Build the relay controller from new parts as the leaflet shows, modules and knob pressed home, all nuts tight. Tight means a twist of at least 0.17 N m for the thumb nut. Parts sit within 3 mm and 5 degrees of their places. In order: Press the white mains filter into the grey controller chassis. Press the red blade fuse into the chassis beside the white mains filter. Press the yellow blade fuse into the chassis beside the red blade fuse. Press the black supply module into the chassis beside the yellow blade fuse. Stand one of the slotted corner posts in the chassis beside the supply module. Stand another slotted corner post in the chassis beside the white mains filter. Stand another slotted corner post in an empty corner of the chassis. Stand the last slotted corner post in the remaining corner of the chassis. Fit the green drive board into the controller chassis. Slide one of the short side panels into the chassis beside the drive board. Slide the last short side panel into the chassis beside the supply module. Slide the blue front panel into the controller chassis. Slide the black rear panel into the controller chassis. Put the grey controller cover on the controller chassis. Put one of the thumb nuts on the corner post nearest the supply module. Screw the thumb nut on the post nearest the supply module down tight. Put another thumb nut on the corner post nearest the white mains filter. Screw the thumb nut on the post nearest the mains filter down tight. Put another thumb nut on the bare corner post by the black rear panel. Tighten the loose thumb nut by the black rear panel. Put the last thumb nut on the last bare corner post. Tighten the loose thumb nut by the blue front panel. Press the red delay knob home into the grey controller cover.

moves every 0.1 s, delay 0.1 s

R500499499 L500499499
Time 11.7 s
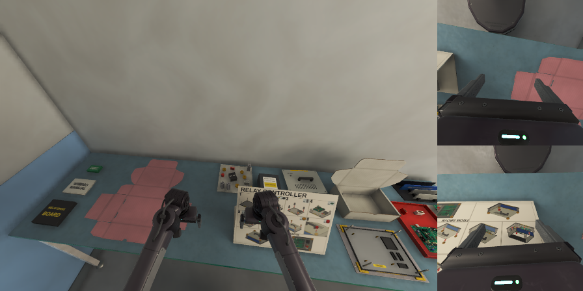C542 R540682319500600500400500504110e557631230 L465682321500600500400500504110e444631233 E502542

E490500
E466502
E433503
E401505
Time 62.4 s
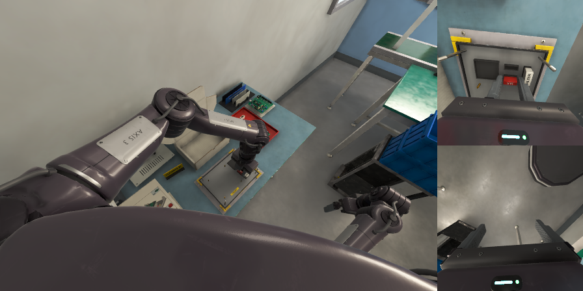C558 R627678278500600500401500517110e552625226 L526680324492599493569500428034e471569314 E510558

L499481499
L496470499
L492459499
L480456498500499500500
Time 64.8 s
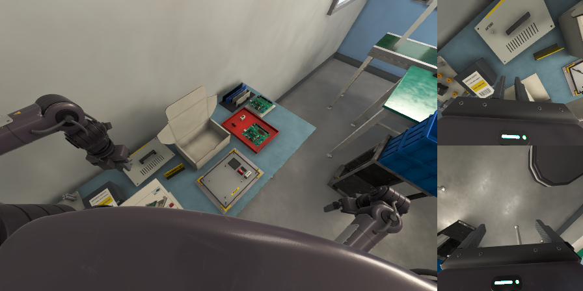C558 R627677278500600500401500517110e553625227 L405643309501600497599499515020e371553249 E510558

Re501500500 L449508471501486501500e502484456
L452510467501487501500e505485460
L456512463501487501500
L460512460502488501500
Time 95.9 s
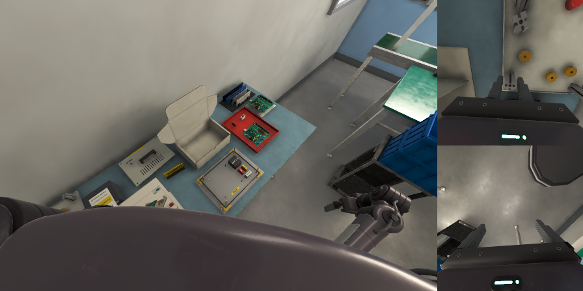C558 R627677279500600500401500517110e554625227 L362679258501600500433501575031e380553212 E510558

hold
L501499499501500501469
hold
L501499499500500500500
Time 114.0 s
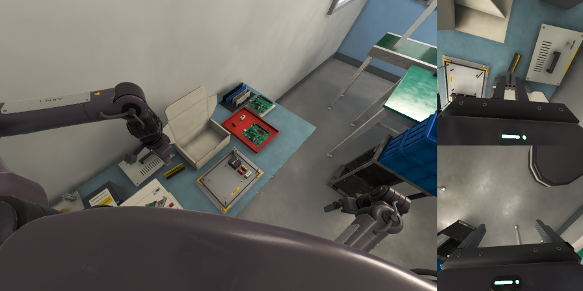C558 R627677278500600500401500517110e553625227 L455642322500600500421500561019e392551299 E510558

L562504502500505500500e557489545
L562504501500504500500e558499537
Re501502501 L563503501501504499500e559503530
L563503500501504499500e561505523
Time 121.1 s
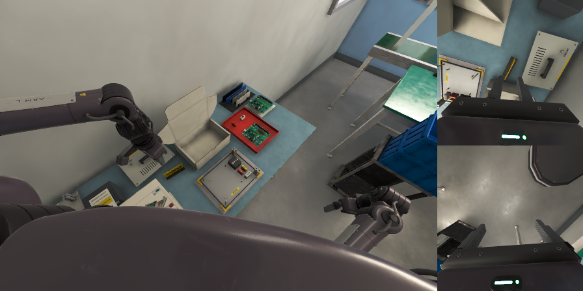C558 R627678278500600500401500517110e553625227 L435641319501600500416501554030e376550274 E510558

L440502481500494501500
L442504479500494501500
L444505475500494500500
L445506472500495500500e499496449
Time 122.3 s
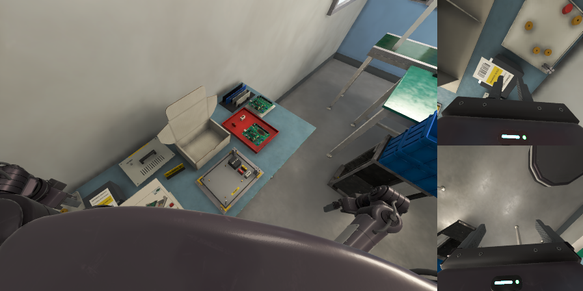C558 R627678278500600500401500517110e554626227 L366651277500600500405500531030e380545212 E510558

L463498450500496500500e515492476
L463498450500496500500e513488482
L463499449500496500500e509481491
L464502450500497500500e504479500
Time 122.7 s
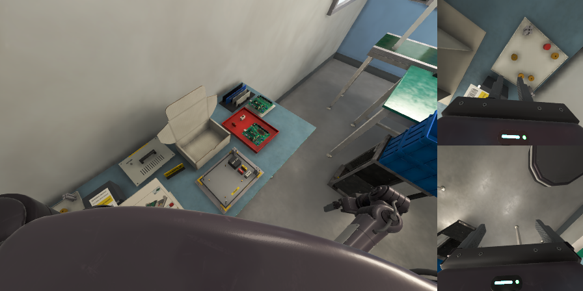C558 R627677279500600500401500517110e554625227 L348650255500600500403500526030e385539205 E510558

L468512457e498489506
L475523466500499501500e493505509
L484532478e491517509
L492534489e492522507
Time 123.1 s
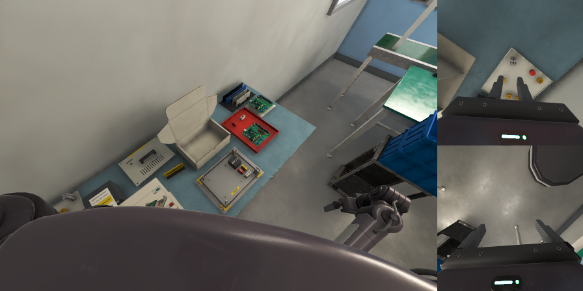C558 R627677279500600500401500517110e554626227 L335657237500600500403500523030e383540208 E510558

L498526496
L501516498
L501507499
L501501500
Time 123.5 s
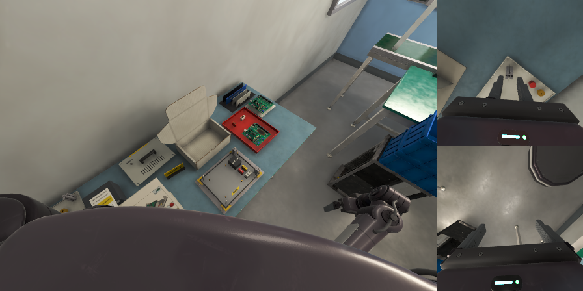C558 R628677279500600500401500517110e554625227 L334668236500600500403500523030e381545210 E510558

hold
hold
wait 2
L502499499
L503499499
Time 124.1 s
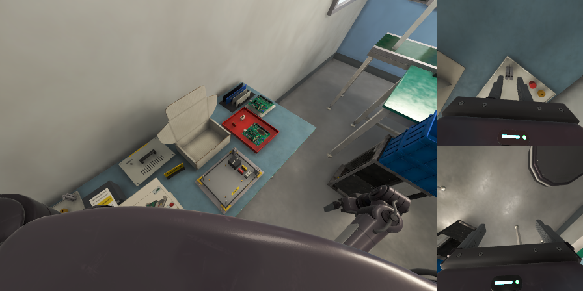C558 R627677279500600500401500517110e554626227 L334668236500600500403500523030e381545210 E510558

L503499500
L502500500
hold
hold
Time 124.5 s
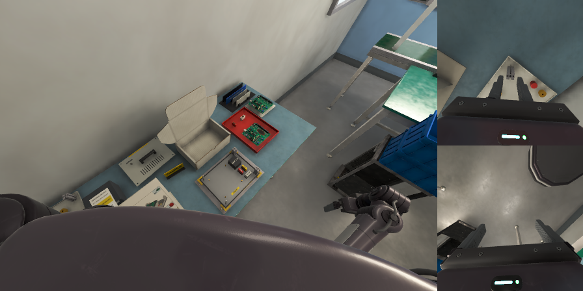C558 R627677279500600500401500517110e554626227 L335668236500600500403500523030e381545210 E510558

L501504500
L500510499
L500517499
L500522499500499500500
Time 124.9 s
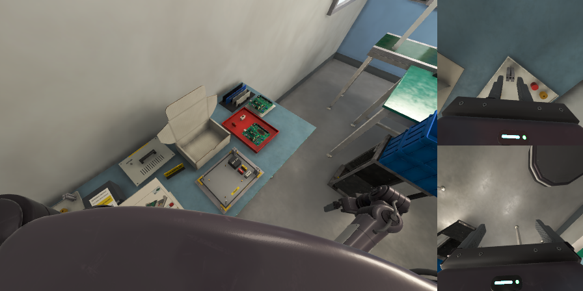C558 R627677279500600500401500517110e554625227 L334673236500600500403500523030e380548211 E510558

L501519500
L501513500
hold
hold
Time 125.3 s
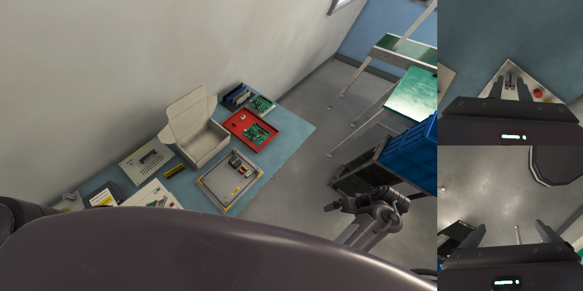C558 R627677279500600500401500517110e554625227 L334679236500600500402500522030e379553213 E510558

L501499498
L501500499500500500470
hold
hold
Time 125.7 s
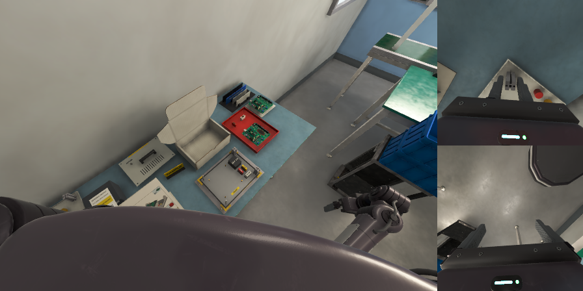C558 R627677279500600500401500517110e554626227 L334679236500600500402500522030e379553213 E510558

hold
hold
hold
hold
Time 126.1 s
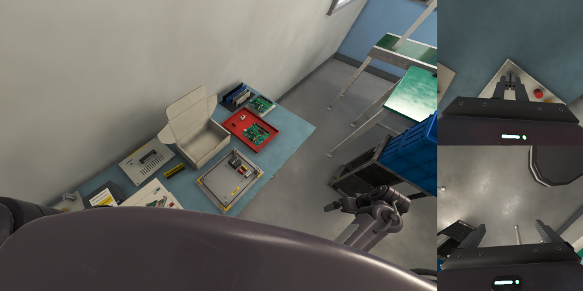C558 R627677279500600500401500517110e554626227 L334679236500600500402500522019e379553213 E510558

hold
L501497499
L501495499
L501491499
L501486500
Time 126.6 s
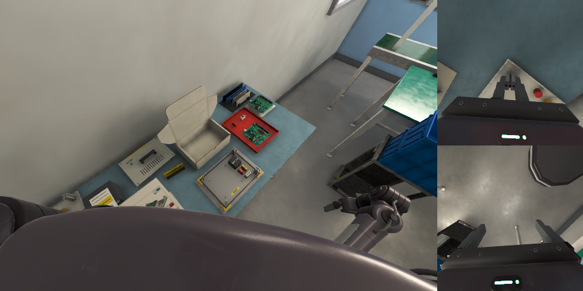C558 R627677279500600500401500517110e554625227 L334677236500600500402500522019e380552213 E510558

L503474503
L507465508
L517465520500501500500
L527470534
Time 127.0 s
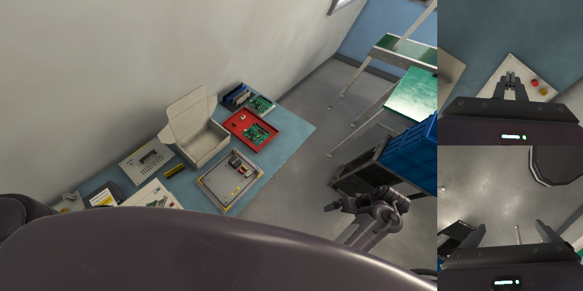C558 R628677279500600500401500517110e554625228 L338665240500600500403500523019e382542209 E510558

L534478543500503500500e502491499
L536485547500504499500e498499504
L537487548501505499500e495501509
L537487547501506500500e493501513
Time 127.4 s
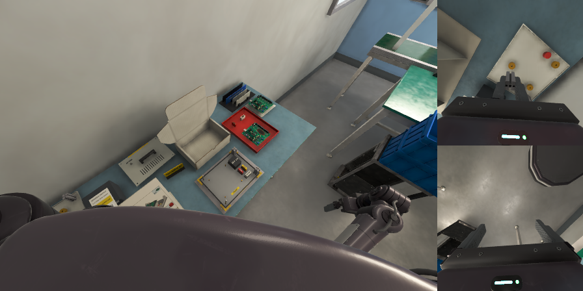C558 R627677279500600500401500517110e554625227 L353656261500600500404500528019e382539211 E510558

L537487546500506500500e491504515
L538487545500506500500
L540487545500506500500
L541487543500506499500
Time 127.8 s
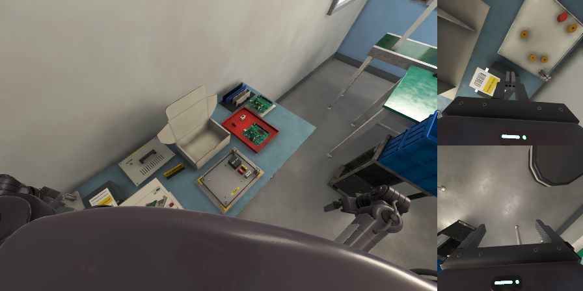C558 R627677279500600500401500517110e554625227 L370651281500600500407500537019e377541219 E510558

L543487542500507499500e488510530
L545487540501507500500e490512535
L546488537501507500500e491510537
L549489533500507500500e493512542
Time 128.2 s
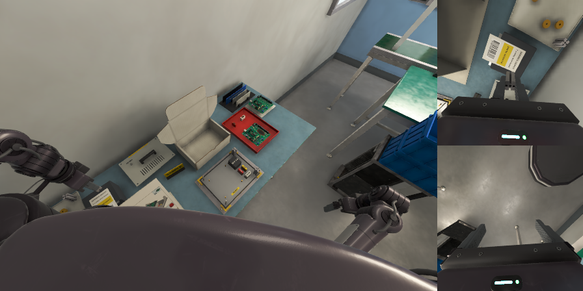C558 R627677278500600500401500517110e554625227 L389646299500600500412500547019e372546234 E510558

L551489531500507500500
L554491527500507500500
L556493524500507500500
L557495521500507500500
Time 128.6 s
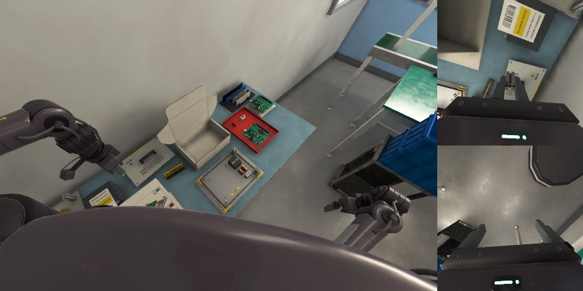C558 R627677278500600500401500517110e553625227 L413642312500600500417500556019e372550256 E510558

L558496518500507499500
L559497515500507499500
L560499512500506500500
L561501509500506500500e531504558
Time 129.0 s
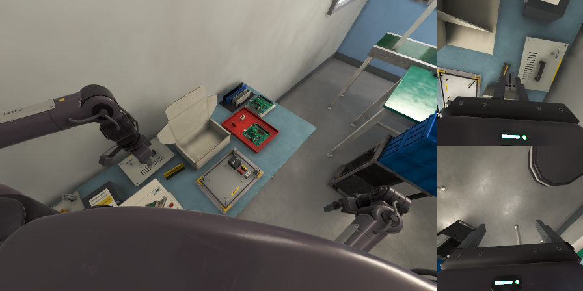C558 R627677278500600500401500517110e553625227 L439641320500600500423500564019e379555281 E510558

L562502507501506499500e539494557
L562503505501506499500e545484555
Re501499500 L561505502500505500500e551483550
L558506498500504500500e553493542
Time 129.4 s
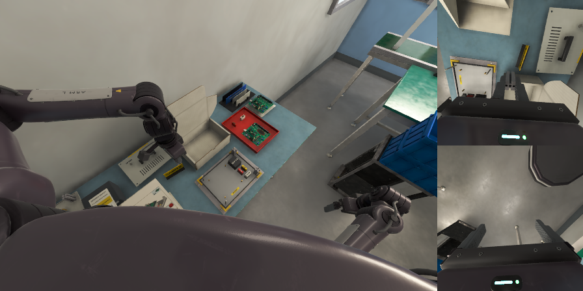C558 R627677278500600500401500517110e553625226 L466643322500600500429500570019e399550305 E510558

L548513486500504499500e544504530
L536520476
L520527481
L507531491
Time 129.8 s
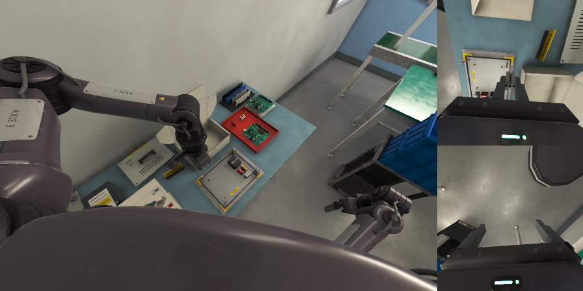C558 R627677278500600500401500517110e552625226 L482652316500600500431500573019e414554315 E510558

L500525497
L499515499
L499506500
hold
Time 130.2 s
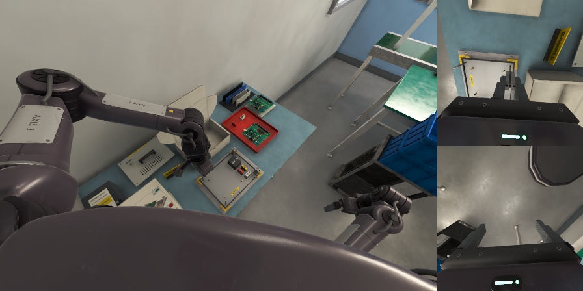C558 R627677278500600500401500517110e553625226 L482659315501600500431501573019e415558315 E510558

hold
hold
L500500499
hold
L499501499500500501500
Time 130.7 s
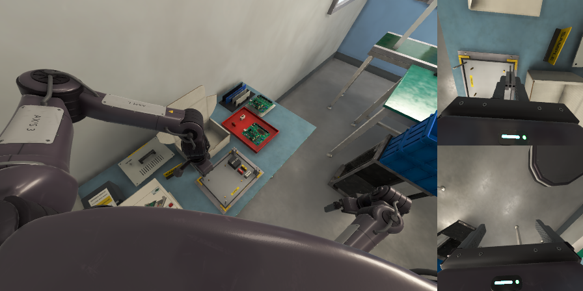C558 R627677278500600500401500517110e553625226 L482660315501600500431501573019e415558315 E510558

L499503499
L499506499501501500500
L499507499
L499509499500500500500
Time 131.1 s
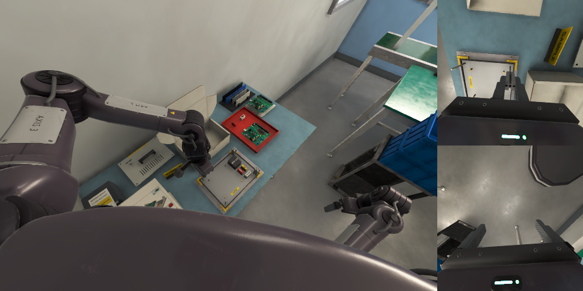C558 R627677278500600500401500517110e552625226 L482662315500600501432500573019e416560315 E510558

L500511499
L500517499
L500524499e507510501
L500525499
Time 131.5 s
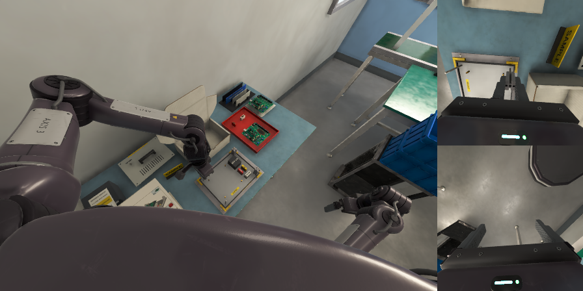C558 R627677278500600500401500517110e553625227 L482668315500600500432500573019e418564315 E510558

L499520499
L499515499
L499510499
L500506499
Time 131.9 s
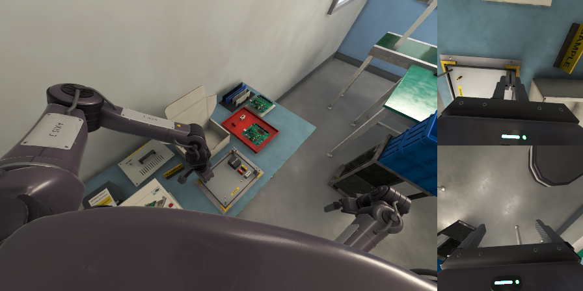C558 R627677278500600500401500517110e553625226 L482677315500600500432500573019e420568315 E510558

hold
hold
hold
L500501500
L500500500501500500511
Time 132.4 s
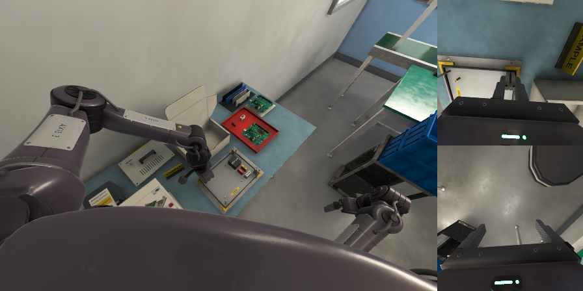C558 R627677278500600500401500517110e553625227 L482678315500600500432500573019e420568315 E510558

hold
hold
hold
hold
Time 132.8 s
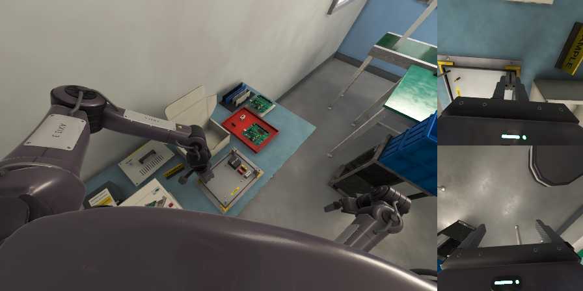C558 R627677278500600500401500517110e553625227 L482678315500600501432499573030e420568315 E510558

hold
L499498498
L499495498
L499491499
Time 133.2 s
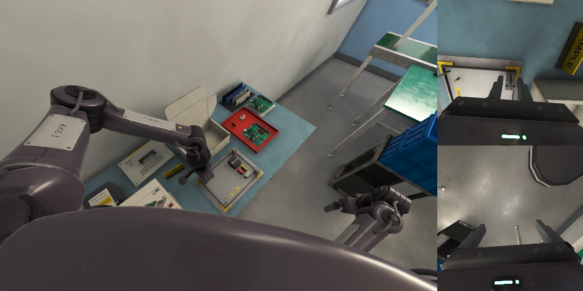C558 R627677278500600500401500517110e552625226 L482677315500600501432499573030e420567315 E510558

L499483500
L499474500
L498462501e492478501
L496453503500499500500e489472500
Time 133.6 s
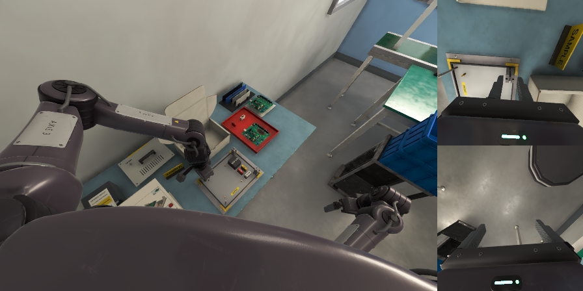C558 R627677278500600500401500517110e552625226 L482666315500600501432499573030e417561315 E510558

L489451510500497500500
L480453517500493499500
L465462515501490499500
L451474509501488499500
